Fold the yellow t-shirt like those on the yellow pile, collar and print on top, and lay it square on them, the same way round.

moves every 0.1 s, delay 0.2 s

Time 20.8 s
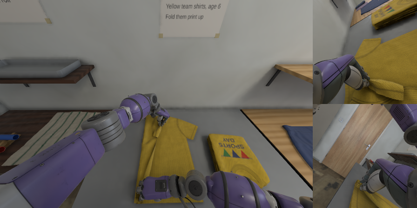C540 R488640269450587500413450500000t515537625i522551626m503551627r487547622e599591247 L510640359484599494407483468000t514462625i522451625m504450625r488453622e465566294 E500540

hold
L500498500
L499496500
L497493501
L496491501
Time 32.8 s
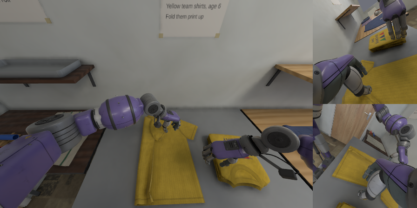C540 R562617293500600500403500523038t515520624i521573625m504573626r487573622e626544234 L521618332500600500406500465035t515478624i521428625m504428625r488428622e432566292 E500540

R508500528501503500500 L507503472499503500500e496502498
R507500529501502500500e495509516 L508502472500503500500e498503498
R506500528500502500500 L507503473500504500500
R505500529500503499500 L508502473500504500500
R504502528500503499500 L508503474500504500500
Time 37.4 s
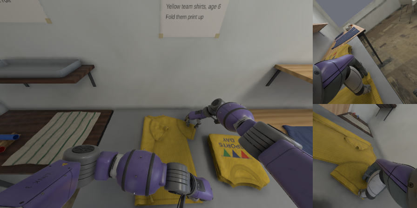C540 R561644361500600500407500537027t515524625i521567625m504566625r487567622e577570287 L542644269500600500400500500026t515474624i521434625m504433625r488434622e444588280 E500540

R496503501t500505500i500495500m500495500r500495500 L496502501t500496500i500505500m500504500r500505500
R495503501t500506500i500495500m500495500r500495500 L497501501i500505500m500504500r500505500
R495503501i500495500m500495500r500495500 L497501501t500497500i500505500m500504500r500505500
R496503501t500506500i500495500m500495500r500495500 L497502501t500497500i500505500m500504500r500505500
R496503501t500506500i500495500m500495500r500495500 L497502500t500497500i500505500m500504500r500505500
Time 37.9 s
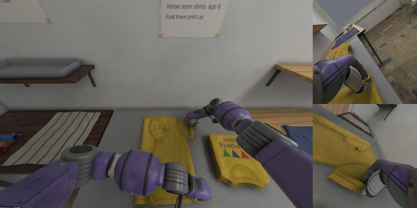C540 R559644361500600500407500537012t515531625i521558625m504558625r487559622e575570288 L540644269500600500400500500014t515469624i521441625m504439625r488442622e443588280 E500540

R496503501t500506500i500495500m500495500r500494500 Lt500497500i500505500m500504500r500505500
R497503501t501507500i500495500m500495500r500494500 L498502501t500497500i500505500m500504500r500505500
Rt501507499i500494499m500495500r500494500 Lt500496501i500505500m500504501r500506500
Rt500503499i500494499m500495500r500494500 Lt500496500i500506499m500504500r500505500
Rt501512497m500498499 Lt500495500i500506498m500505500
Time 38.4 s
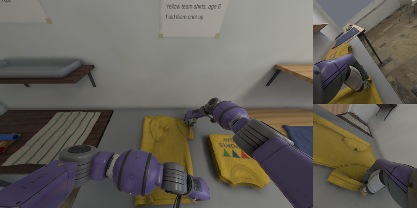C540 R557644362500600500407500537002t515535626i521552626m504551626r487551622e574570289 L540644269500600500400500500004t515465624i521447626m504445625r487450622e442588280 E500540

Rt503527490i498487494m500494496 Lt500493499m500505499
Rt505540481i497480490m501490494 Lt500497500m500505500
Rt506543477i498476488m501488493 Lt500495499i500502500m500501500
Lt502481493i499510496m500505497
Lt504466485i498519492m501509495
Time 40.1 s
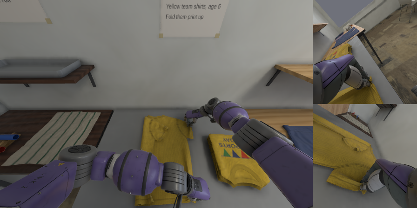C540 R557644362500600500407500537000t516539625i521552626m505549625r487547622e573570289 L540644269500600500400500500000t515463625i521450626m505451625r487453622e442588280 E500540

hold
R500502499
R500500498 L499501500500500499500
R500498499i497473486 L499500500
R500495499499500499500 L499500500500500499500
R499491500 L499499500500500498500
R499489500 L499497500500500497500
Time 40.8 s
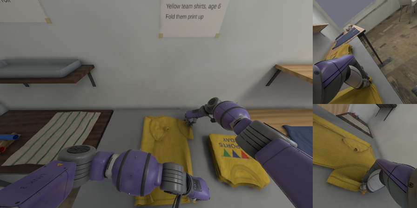C540 R557644362500600500407500537000t516539625i522552626m505549625r487547622e575570288 L539644269501600500400501500000t515463625i521450626m505451625r487453622e441588280 E500540

R497488500500500499500 L499496500500500497500
R496487499 L498496500500500497500
R494485500e511493498 L497496500500500497500
R493484500499500500500 L497495500500500497500
R491485500499500499500 L497495500500500497500
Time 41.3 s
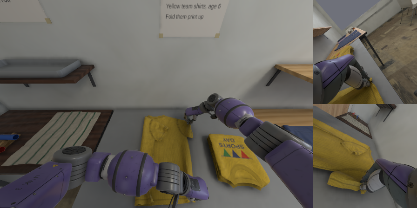C540 R555636362502600500407502537000t516539625i522552626m505549625r487547622e582568286 L539642269507600500400507500000t515463625i521450626m505451625r487453622e437588279 E500540

R491486500 L496496500500500497500
R490486500500500499500 L495496500500500497500
R488486499499500499500 L495496500500500497500
R487487499 L495496500499500497500
R486488500500500499500 L495496500499500496500
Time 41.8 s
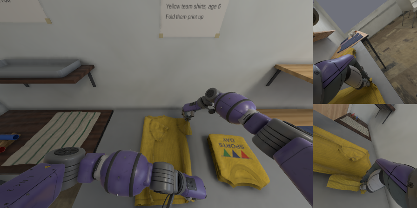C540 R550628362504600498407504537000t516539625i522552626m505549625r487547622e585565286 L537639269512599500401512500000t515463625i521450626m505451625r487453622e433587278 E500540

R485489500500500499500 L494496500500500496500
R485490500499500499500 L494496499500500497500
R484490500 L493496500500500497500
R483491500500500499500 L493497500500500497500
R482493499500500499500 L492497500500500497500
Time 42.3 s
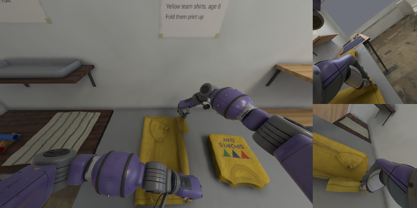C540 R543622362506600497408506538000t516539625i522552626m505549625r487547622e584564287 L534637269518598500402518500000t515463625i521450626m505451625r487453622e428587276 E500540

R482494499499500499500 L493497499500500497500
R482495499 L493498500500500497500
R482496500500500499500 L493498500500500496500
R482497500500500499500 L492499500500500496500
R482498500 L492499499500500497500
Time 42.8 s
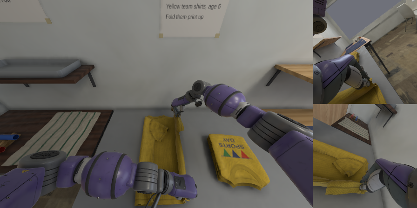C540 R532619361508600497408508538000t516539625i522552626m505549625r487547622e580562289 L530635269525597500403525500000t515463625i521450626m505451625r487453622e421585274 E500540

R482500499499500499500 L493499500500500497500
R482501499e490496506 L493499500500500497500
R482502500500500499500 L493500500500500497500
R482503500500500499500 L493500500500500497500
R484505500 L493501499499500497500
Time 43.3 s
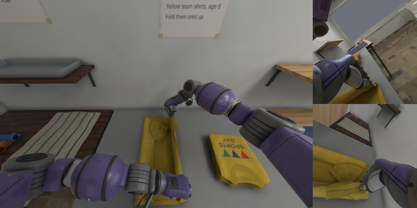C540 R523619361509599496408510538000t516538625i522552626m505549625r487547622e576562292 L526635269530595500405530500000t515463625i521450626m505451625r487453622e416584272 E500540

R484505500500500499500 L493501500500500496500
R484507499499500499500 L494502500500500496500
R485507500499500499500 L494502500500500497500
R487509500500500499500 L494502500500500497500
R487510500500500499500 L495502500500500497500
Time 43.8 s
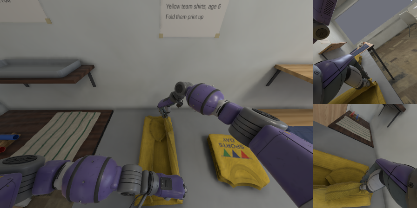C540 R513622361511599495408512537000t516538625i522552626m505549625r487547622e567562294 L523636269537593500407537500000t515463625i521450626m505451625r487453622e410582269 E500540

R487511499500499499500 L495503500500500497500
R489511500500500498500 L495503500500500497500
R490513500 L495503500500500497500
R491514500500500499500 L496504500500500497500
R493514500 L497504500500500496500
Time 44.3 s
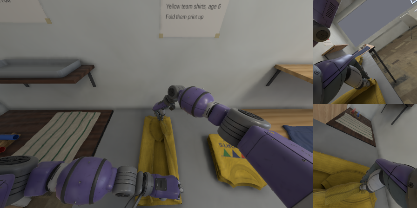C540 R507627361514599495408515537000t516538625i522552626m505549625r487547622e562564295 L520637269542591500409542500000t515463625i521450626m505451625r487453622e408580268 E500540

R494514500499500499500 L497504500500500496500
R495513500 L498504500500500497500
R496511499500500499500 L499504500500500498500
R498510500 L499503500500500498500
R499510500 L499503499
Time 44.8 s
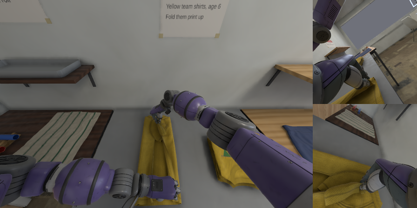C540 R504635361515599494409517537000t516538625i522552626m505549625r487547622e553567294 L519639269548588500412548500000t515463625i521450626m505451626r487453622e407579268 E500540

R499508500 L499503500500500499500
R500506500500500499500 L500502500500500498500
R500504500
hold
hold
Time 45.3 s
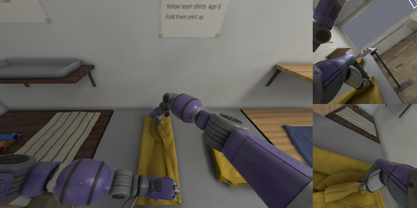C540 R503639361516598494409517537000t516538625i522552626m505549625r487547622e550568294 L519640269550587500413550500000t515463625i521450626m505451626r487453622e407579268 E500540

hold
R498500500t504538480i497477489m500491494r500503500 Lt504462480i497521489m500509494r500498500
R495500500t501517492i499497498m499504498r500508500 Lt502483492i499502498m499496498r500492500
R494500500t499491499i499513500m499519501r499522500 L500500500500500502500t500509499i500485500m500482500r499482501
R495500500t499481500i499520499m500522501r499523500 L499500500500500504500t499518500i499480500m500477501r500480500
R497500501500500501500t499477500i499520498m500520500r500517500 L499499500500500505500t500523500i499480499m501481500
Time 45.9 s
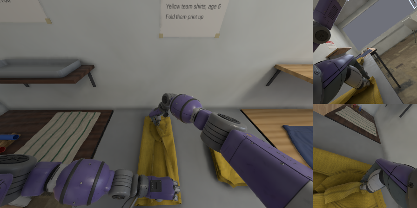C540 R502639361516598494409517537000t516540624i521556626m504556625r487555622e548568294 L519640269549587500413549500000t515460623i521446626m503444625r487445622e407579268 E500540

R498499500500500502500t500486500i500512499m500509499r501508500 L499499500500500505500t500513501i500488500m501491500r501491499
R498500500501501502500t500496500i500503500 L500500500500500505500t500504500i500496500r500494500
R498500500501502502500m500499500 L499500500500500506500r500496500
R497500499501502503500 L497499500500500507500t500499500
R496500498502502504500 L494499500500500507500
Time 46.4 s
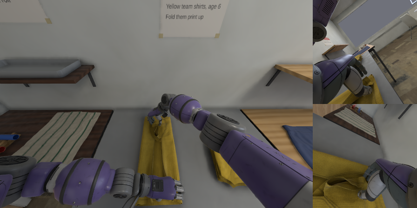C540 R500639361513599494409515539039t515520625i521574625m504574625r488573622e549568294 L518640269540592500408540500039t515480625i521427626m504427625r487427622e407580268 E500540

R493500498502502505500 L492500500500500506500
R490500498502502505500 L490500500500500505500
R486499497502502504500 L488499500500500504500
R484499495502502504500e505502499 L486497500500500504500
R483498494502503504500 L485495500500500505500
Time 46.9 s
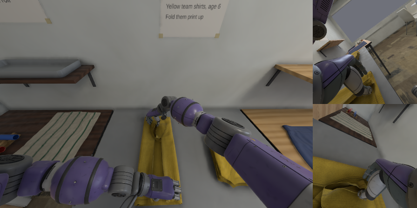C540 R495639360505600498410506543038t515520625i521573625m504573625r488573622e553571292 L513640269530595500405530500038t515480625i521427626m505427625r487427622e405577268 E500540

R485496494502503504500 L485492500500500505500
R488492494 L487491501500498504500
R492488494 L489491502500496504500
R494486494 L489490502499495504500
R497488493 L489490502499495504500
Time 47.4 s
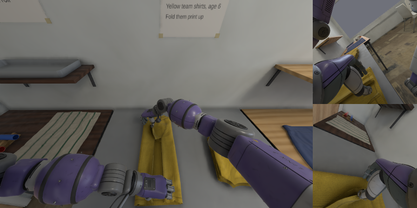C540 R487635357500600500411500546038t515520625i521573625m504573625r488573622e556571292 L505636269522598501402522497038t515480625i521427626m505427625r487427622e400573266 E500540

R499488492500501500500 L489491502500495504500
R500488491 L488492502500495504500
R504488490500502500500 L487493502499495503500
R507489489499503500500 L486493502499494503500
R511491488499503500500 L485494503500494504500
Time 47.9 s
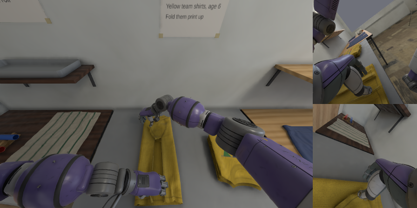C540 R487628352500600501412500548038t515520625i521573625m504573625r488573622e563570292 L498631271515599501402515487038t515480625i521427626m505427625r487427622e395569262 E500540

R513491487500503500500 L485494503500494503500
R517492485500503500500 L484495503499493503500
R520493484500504500500 L482496503499492503500
R522493483499504500500 L481497503500492503500e489488489
R524493482499505500500 L481497503500492502500
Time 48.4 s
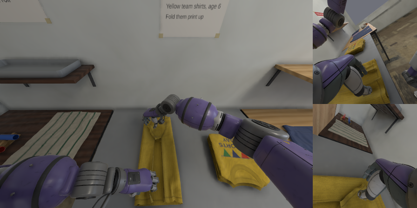C540 R495624344500600501415500553038t515520625i521573625m504573625r488573622e576569288 L489628272509600502404509474038t515480625i521427626m505427625r487427622e389565256 E500540

R527494481500505500500 L481497503499492502500
R529495480500505500500e532495484 L480498503499491502500
R530495480499505500500 L479499504499491503500
R531496480499506500500 L479499504499491502500
R532496479500506500500 L478499504499491502500
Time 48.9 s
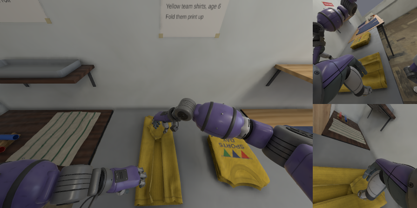C540 R510620334500600500421500561038t515520625i521573625m504573625r488573622e592567280 L478627274504600502409504459038t515480625i521427626m505427625r487427622e383559249 E500540

R532496479500506500500 L478499503499491502500
R534495479499506500500 L478499504499491502500
R532496480499506500500 L480500504499491502500
R520498487 L487500503
L495500501
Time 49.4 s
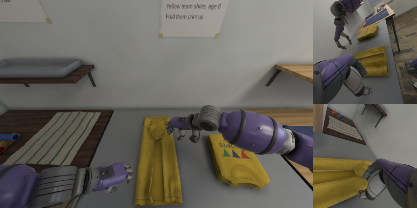C540 R526618323500600500428500569038t515520625i521573625m504573625r488573622e606564269 L467626276501600500416501445038t515480625i521427626m505427625r487427622e379553241 E500540

hold
hold
B499500500
B491499500
B479498500
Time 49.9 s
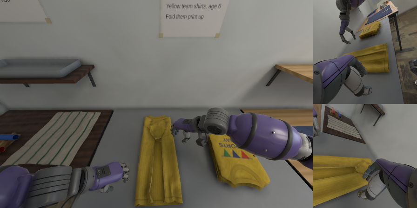C540 R530618321500600500429500571038t515520625i521573625m504573625r488573622e610563264 L464626276500600500418500443038t515480625i521427626m505427625r487427622e378551239 E500540

B471497500
B475497500
hold
hold
L500502505
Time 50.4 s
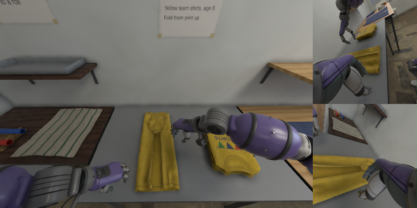C540 R529617322500600500429500571038t515520625i521573625m504573625r488573622e610563266 L464626277500600501418500443038t515480625i521427626m505427625r487427622e378551241 E500540

hold
hold
hold
hold
hold
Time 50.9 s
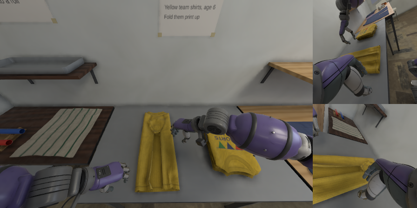C540 R529618321500600500429500571038t515520625i521573625m504573625r488573622e610563265 L464626276500600500418500443038t515480625i521427626m505427625r487427622e378551240 E500540

hold
R500500499r500501500 Lr500499500
R499501497500501500500t500499500i500501500m500502501r500502500 L501501501500499500500t500501500i500498500m499499500r500498500
R499502495 L503502501500498500500
R498503491500502500500m500502500 L504502502500496500500i500499500
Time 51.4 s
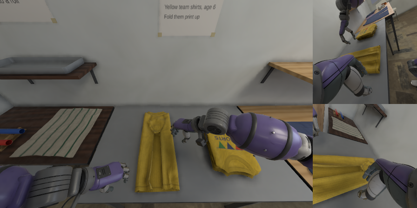C540 R529618321500600500430500571038t515520625i521573625m504573625r488574622e610563264 L465626276500600500418500443038t515480625i521427626m504427625r487426622e378552239 E500540

R497504488500503500500 L505503502500495500500
R496504485501504500500 L507504502501494499500
R496505482501505501500 L508504503501493499500
R496506482500505501500 L508504503501493500500
R496507482500505500500 L508505503501493500500
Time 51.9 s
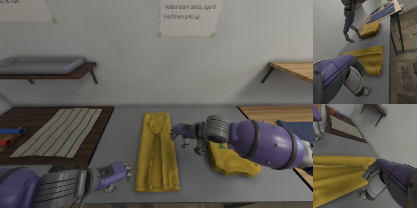C540 R528620314499600501434499575040t515520625i521574625m504575625r488575622e611566261 L468628278501600500424501435040t515480625i521426626m504426625r487425622e380556242 E500540

R495507482500504500500 L508505503500493499500
R495507482500504500500 L508505503500493499500
R496507482501505500500 L508505502501493500500
R496507483501505501500 L508505502501493500500
R496507483500505501500 L508504502501493500500
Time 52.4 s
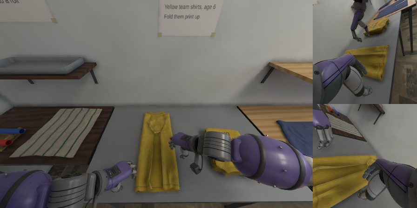C540 R525624304499600502441498581040t515520625i521574625m504575625r488575622e611570257 L472631279502600502434502425040t515480625i521426626m504426625r487425622e384564244 E500540

R496508483500505500500 L508505502501493499500
R496509484501505500500 L508505501501493499500
R495509484501505500500 L509505501501493500500
R495509484501505500500e497510494 L509505501501493500500
R496510485501504501500 L508505500501494500500
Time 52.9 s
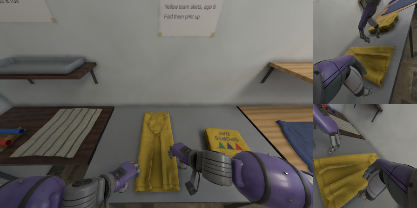C540 R523628296499600503449497586040t515520625i521574625m504575625r488575622e610575253 L476633280502600503443504418040t515480625i521426626m504426625r487425622e387570246 E500540

R496511485500505501500 L508505500501494500500
R496511485501505500500 L509505500501493499500
R495511486501505500500 L509505500501493499500
R496511486501505501500 L509506500501493500500e512514504
R496510488501504501500 L508505500500494500500
